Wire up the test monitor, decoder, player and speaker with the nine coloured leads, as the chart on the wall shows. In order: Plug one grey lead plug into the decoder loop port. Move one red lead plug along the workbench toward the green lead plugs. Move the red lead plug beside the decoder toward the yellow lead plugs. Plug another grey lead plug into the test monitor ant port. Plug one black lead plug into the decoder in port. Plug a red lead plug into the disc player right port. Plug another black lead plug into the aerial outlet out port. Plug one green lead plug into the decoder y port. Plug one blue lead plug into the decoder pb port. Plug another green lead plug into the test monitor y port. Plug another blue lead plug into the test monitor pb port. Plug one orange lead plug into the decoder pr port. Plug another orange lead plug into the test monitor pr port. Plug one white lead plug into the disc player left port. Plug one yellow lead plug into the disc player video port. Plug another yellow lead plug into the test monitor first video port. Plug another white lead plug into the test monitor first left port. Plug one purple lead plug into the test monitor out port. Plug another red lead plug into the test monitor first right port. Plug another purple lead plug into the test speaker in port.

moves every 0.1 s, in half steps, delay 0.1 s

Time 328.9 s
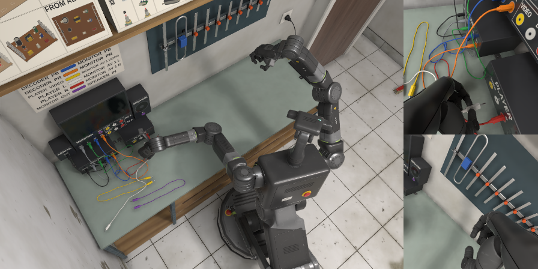C564 R583768471500600500429500571008t518531606i518564608m507543574r490540566l478539560e658771440 L450885424504575566570451552001t518465606i519444608m507455564r490457556l478458551e538857430

hold
hold
L504504500500504500500
L504514502500506498500
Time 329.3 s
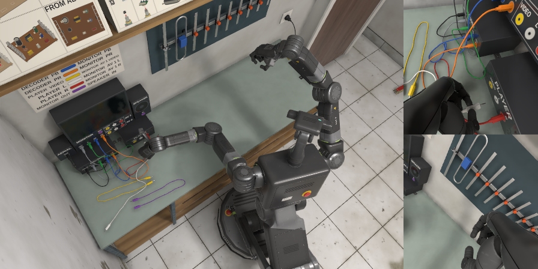C564 R583768472500600500429500571008t518531606i518564608m507543574r490540566l478539560e658771440 L450885424504575566570451552001t518465606i519444608m507455564r490457556l478458551e538857430

L499526512
L490532521
L486532525500502500500
L486526521
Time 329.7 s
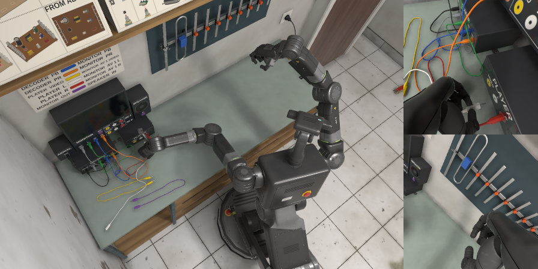C564 R583768472500600500429500571008t518531606i518564608m507543574r490540566l478539560e658771440 L449891427506575566571450550001t518465606i519444608m507455564r490457556l478458551e538859429

L493512513
L498502504
hold
hold
L496496502500498500500
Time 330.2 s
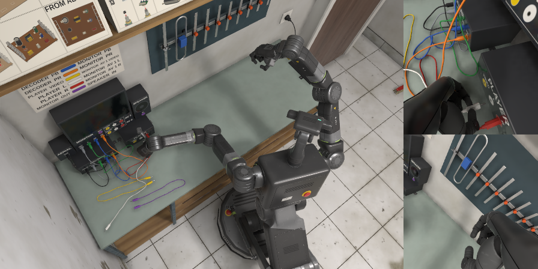C564 R583768472500600500429500571008t518531606i518564608m507543574r490540566l478539560e658771440 L448894429507575566571450550001t518465606i519444608m507455564r490457556l478458551e538860428

L493496509500496498500
L491496511500496498500
L495496508500496500500
L494496506
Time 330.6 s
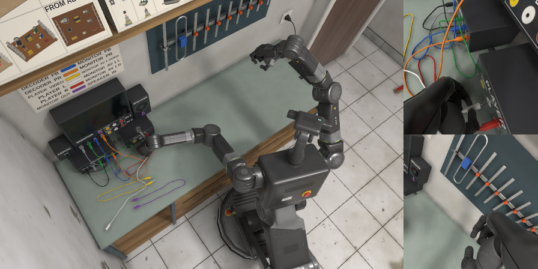C564 R583768472500600500429500571008t518531606i518564608m507543574r490540566l478539560e658771440 L446894431506575566569450551001t518465606i519444608m507455564r490457556l478458551e537860428

L497496508500498500500
L497496508
L498496506
hold
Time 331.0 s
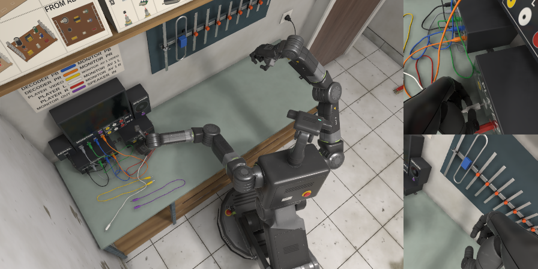C564 R583768472500600500429500571008t518531606i518564608m507543574r490540566l478539560e658771440 L445894432505575566569450552001t518465606i519444608m507455564r490457556l478458551e536859428

L500498502t500495498i501505497r500501500l501500501
Lt500494498i501506497l501500500
Lt500493497i501507496m500500499
Lt501492496r500499500
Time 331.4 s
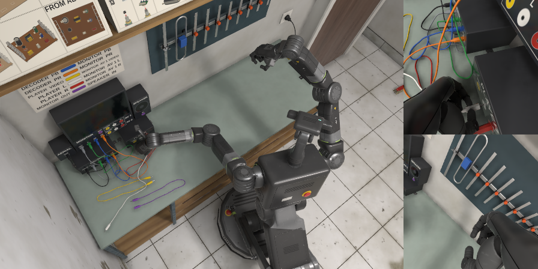C564 R583768471500600500429500571008t518531606i518564608m507543574r490540566l478539560e658771440 L445894433505575566569450552000t517465606i519444608m507455564r490457556l478458551e536859428

L500498502t502487493i503512493m500500501l500500501
L498498506t503480488i504518488m500500501r500500501
L497496510t503479487i504519486r500501500
L495496516m500500499r500500499
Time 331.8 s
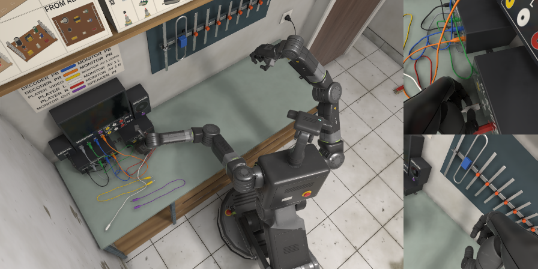C564 R583768471500600500429500571008t518531606i518564608m507543574r490540566l478539560e658771440 L444894433505575566569450552000t517465606i518443608m507455564r490457557l478458552e536859428

L495496518i505520486l500500499
L495496518
L495496520
L496496522
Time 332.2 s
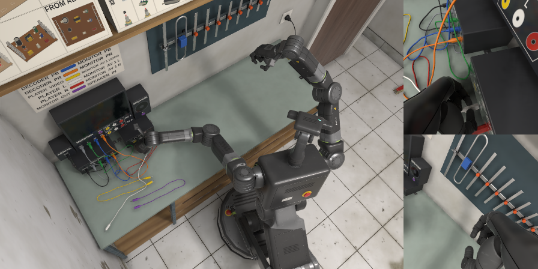C564 R583768471500600500429500571008t518531606i518564608m507543574r490540566l478539560e658771440 L443894435505576565568450553000t515464606i518443608m507455563r490457556l478458551e535858428

L495498520
hold
hold
hold
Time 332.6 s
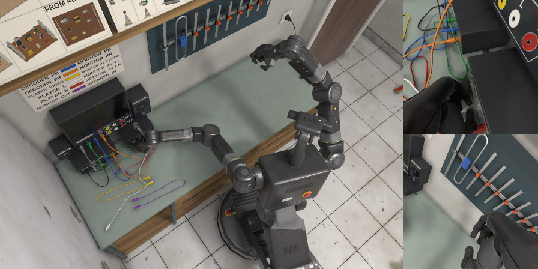C564 R583768471500600500429500571008t518531606i518564608m507543574r490540566l478539560e658771440 L443893436505576565568450553000t515463605i518443608m507455563r490457556l478458551e535858428

L500496506
L502496498500500500500
L502496496
L504496496500500500500
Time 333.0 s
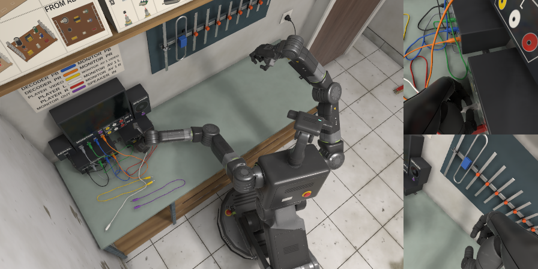C564 R583768472500600500429500571008t518531606i518564608m507543574r490540566l478539560e658771440 L443893436505575565568450553000t515463605i518443609m507455563r490457556l478458551e535858428

Lt504486492i503514490m500500502r500501502l501500501
Lt503498498i501502496m500501507r500501504l501501503
Lt502507501i499493499m500501509r500503507l501502507
L502496500t502509501i499491499m500499507r500502508l500502504
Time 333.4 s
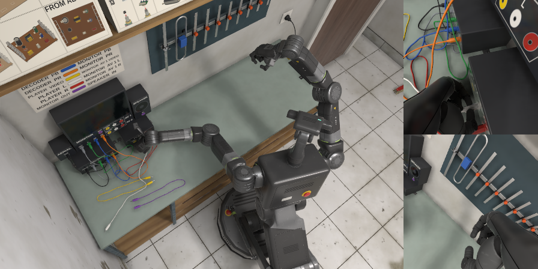C564 R583768472500600500429500571008t518531606i518564608m507543574r490540566l478539560e658771440 L443893435505575566568449553000t516464605i519442608m507456567r490458559l478459553e535858428

Lt501510502i498491500m500500502r500501505
Lt500504501i499496501m500500502r500500502l500500502
Li500500501m500501502r500500501
Lt500499499r500500501
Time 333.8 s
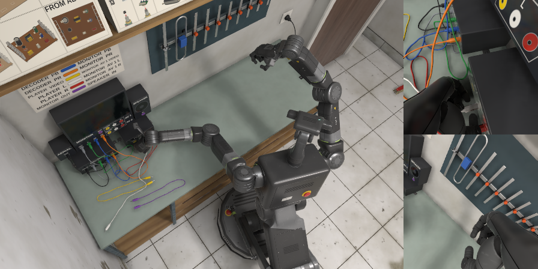C564 R583768472500600500429500571008t518531606i518564608m507543574r490540566l478539560e658771440 L443893435505575566568450553013t518473607i517433608m507456573r490460565l478461557e535858428

Ll500500501
hold
Lt500499500l501500501
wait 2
L499484490
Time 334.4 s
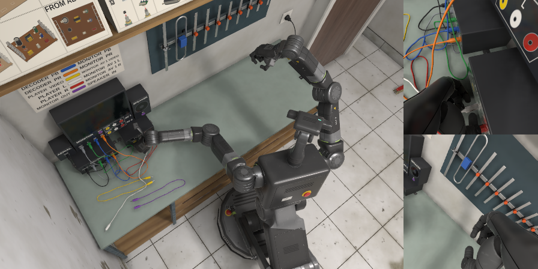C564 R583768472500600500429500571008t518531606i518564608m507543574r490540566l478539560e658771440 L443893435505575565568450553011t518472606i518434608m507457574r490460566l479460559e535858428

L497470480
L500460468
L511458457
L526454442
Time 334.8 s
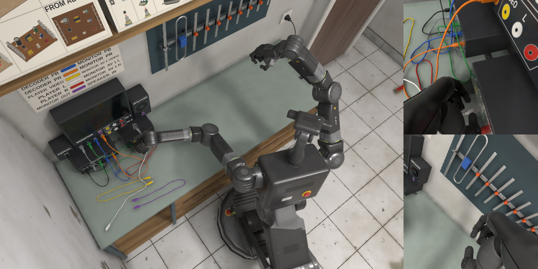C564 R583768472500600500429500571008t518531606i518564608m507543574r490540566l478539560e658771440 L442889432505575565568450553011t518472606i518434608m507457574r490460566l479460559e534857428

L537444429t499503500i499497499
L537426435t499508501i499492500
L529410454t498513503i498487501
L516412475t497515509i498484510
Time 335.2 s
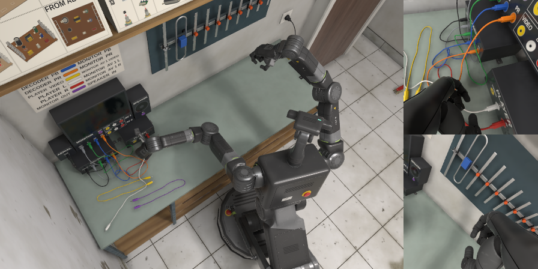C564 R583768472500600500429500571008t518531606i518564608m507543574r490540566l478539560e658771440 L448879420504575566568450553016t517475606i517431608m507457574r490460566l479460559e533854428

L507430487t498515514i498484516
L504460496t500510512
hold
Li501500501
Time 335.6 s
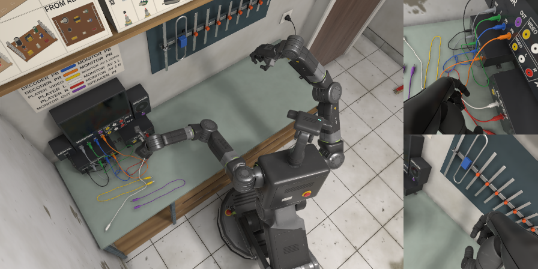C564 R583768472500600500429500571008t518531606i518564608m507543574r490540566l478539560e658771440 L450866417505575565568450553045t515493620i514410623m507457574r490460566l479460559e530847429

L502496498
Lt499502501
hold
hold
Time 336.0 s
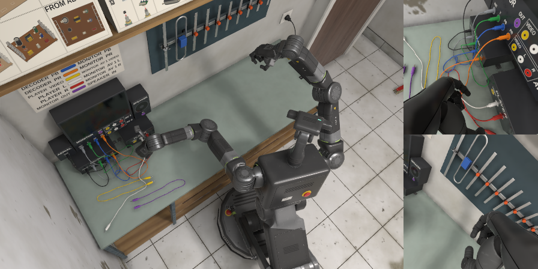C564 R583768472500600500429500571008t518531606i518564608m507543574r490540566l478539560e658771440 L450866417505575565568450553046t515494623i515410624m507457574r490460566l479460559e530847429

hold
L502496498e500492502
L500492494500502502500e498484502
L497484488500506504500e494472502
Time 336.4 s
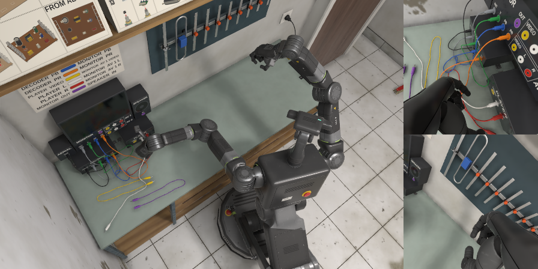C564 R583768472500600500429500571008t518531606i518564608m507543574r490540566l478539560e658771440 L450866417505575565568450553047t515496623i515410624m507457574r490460566l479460559e530847429

L493474480500508506500e490460501
L492466473498512506500e486442499
L490462467496516506500e484426497
L491458461497520508500e481412491
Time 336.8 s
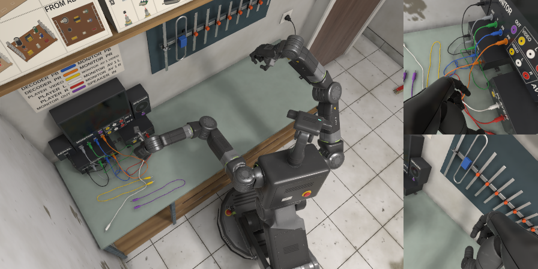C564 R583768472500600500429500571008t518531606i518564608m507543574r490540566l478539560e658771440 L448862414506576565572452550047t515496623i515410624m507457574r490460566l479460559e529839429

L493460456497524508500e481404485
L496460450497528510500e480396477
L498466450495532510500e482394469
L502470452495536510500e481390457
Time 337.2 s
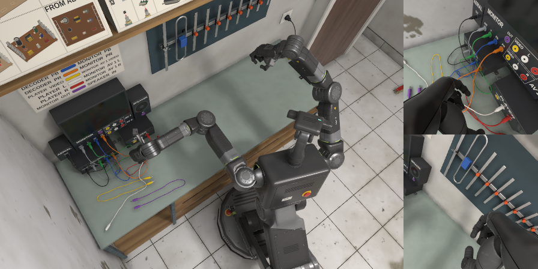C564 R583768472500600500429500571008t518531606i518564608m507543574r490540566l478539560e658771440 L447854404513578562583458536047t515496623i515410624m507457574r490460566l479460559e524815425

L507476457495538508500e484392451
L511482459497540510500e488400445
L511486465497542510500e490410441
L512490471497540512500e492422440
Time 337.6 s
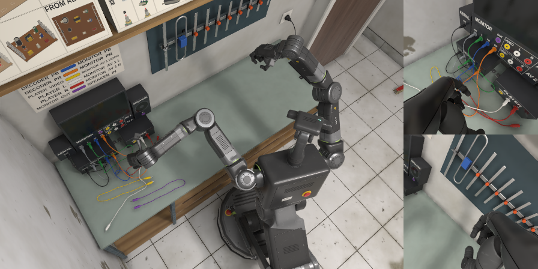C564 R583768471500600500429500571008t518531606i518564608m507543574r490540566l478539560e658771440 L448850396522580556591463517047t515496623i515410624m507457574r490460566l479460559e522799417

L510492479497538512500e496430442
L511494483499532510500e496442446
L509494485499528510500e496456452
L507494489501520508500e497470464
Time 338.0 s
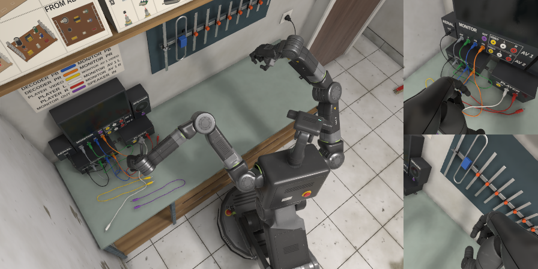C564 R583768472500600500429500571008t518531606i518564608m507543574r490540566l478539560e658771440 L450850392529583548595470494047t515496623i515410624m507457574r490460566l479460559e521785406

L506496494500514506500e498482476
hold
hold
hold
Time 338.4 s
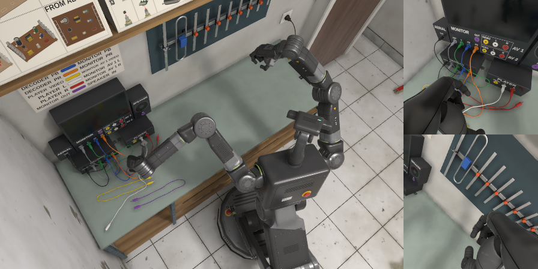C564 R583768472500600500429500571008t518531606i518564608m507543574r490540566l478539560e658771440 L450850390531584545595474483047t515496623i515410624m507457574r490460566l479460559e521781401

L503502488500512504500
L504508474503524508500
L503526456505540512500
L500544442507552516500
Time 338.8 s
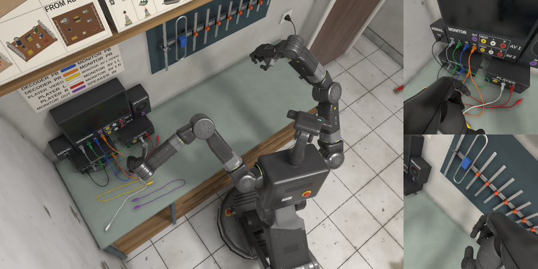C564 R583768472500600500429500571008t518531606i518564608m507543574r490540566l478539560e658771440 L451850388532584543594476476047t515496623i515410624m507457574r490460566l479460559e519781398

L501566432509562517500e422544424
L503578428511566517500e418562418
L503592428513566517500
L503598436515562515500
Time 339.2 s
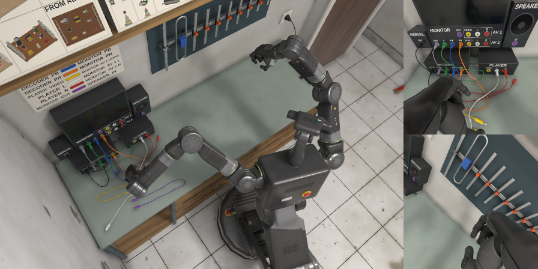C564 R583768471500600500429500571008t518531606i518564608m507543574r490540566l478539560e658771440 L451865374539586532577489437047t515496623i515410624m507457574r490460566l479460559e502791380

L502598450513548509500
L503590466508532505500
L503574480504518504500
L503554490
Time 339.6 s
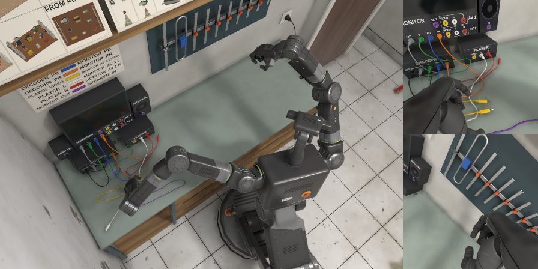C564 R583768471500600500429500571008t518531606i518564608m507543574r490540566l478539560e658771441 L451882365543586527556498417047t515496623i515410624m507457574r490460566l479460559e494802369

L502528496500502502500
L502508498500500502500
L502498500
hold
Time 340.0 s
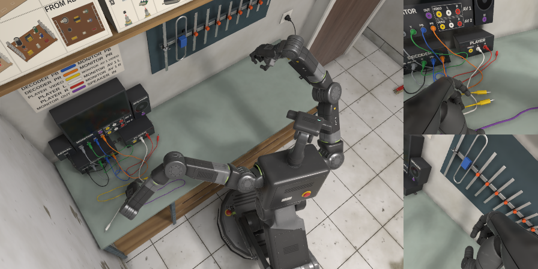C564 R583768472500600500429500571008t518531606i518564608m507543574r490540566l478539560e658772441 L451889364543586526553500415047t515496623i515410624m507457574r490460566l479460559e492807366

hold
hold
L517500509492506495500e503494510
L531504518485512491500
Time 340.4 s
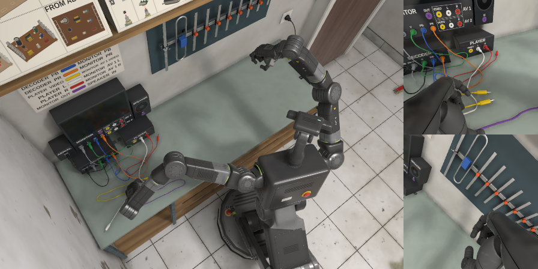C564 R583768472500600500429500571008t518531606i518564608m507543574r490540566l478539560e658772441 L451889364543587526553499415047t515496623i515410624m507457574r490460566l479460559e492807366

L540510523481516489500
L536516521481514491500
L523520514487510493500
L509522509
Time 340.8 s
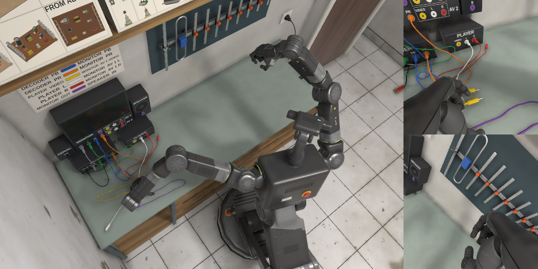C564 R583768472500600500429500571008t518531606i518564608m507543574r490540566l478539560e658772441 L458892368550586511544486412047t515496623i515410624m507457574r490460566l479460559e494805372

L497514512
L490504523
L486498529
L488498529t501499498i500503496
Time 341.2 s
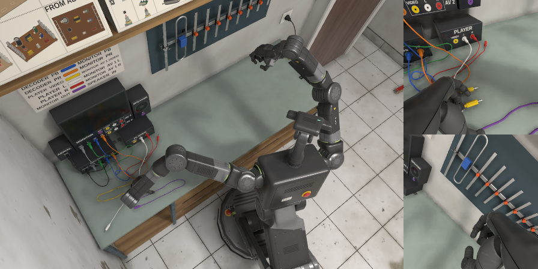C564 R583768471500600500429500571008t518531606i518564608m507543574r490540566l478539560e658771440 L457895371551585510543484411047t515496623i515410624m507457574r490460566l479460559e494807374

L493500517502500502500t501494492i500509487
L500500506504500504500t501488484i501511484
L504502498506500504500t500489486i501510489
L504502498506500504500t500490491i501510496
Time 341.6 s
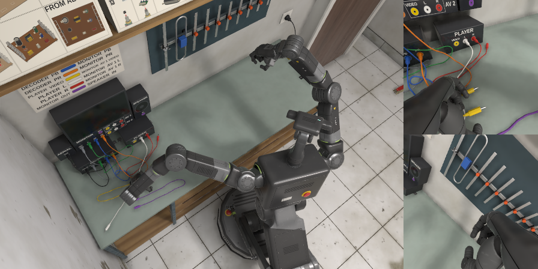C564 R583768472500600500429500571008t518531606i518564608m507543574r490540566l478539560e658772441 L455896374550586511543486411032t516486612i516422610m507457574r490460566l479460559e494807375

L502504498506500504500t501491497i501510499
L502504498506500504500t502489499i501508500
L502504498506500504500t502491500i501505500
L504502498506500504500t501494500i501504500
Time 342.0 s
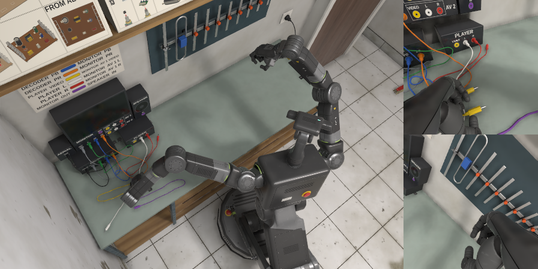C564 R583768472500600500429500571008t518531606i518564608m507543574r490540566l478539560e658771440 L455897374549586515543491410014t517474607i517433608m507457574r490460566l479460559e493808373

L504502498506500504500t499505499i500503499
L504502498506500504500t499503499i501506498m500500498r500500498l500500499
L502504498506500502500t500500499i500501500m500500501r500500501l500501500
L502504498506500502500t501497500r500500501
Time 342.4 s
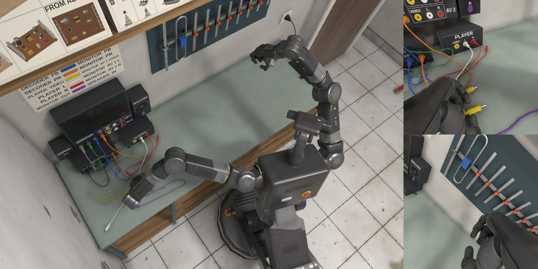C564 R583768472500600500429500571008t518531606i518564608m507543574r490540566l478539560e658772440 L456898374547587518543495410012t517474606i518438607m507457573r490460565l479460559e493808371

L502504498506500504500t500496500r500500501
L504504498506500504500t500498499i500502499m500500499r500500499
L504504498t500498500i500499500m500499500r499500500
L502508498
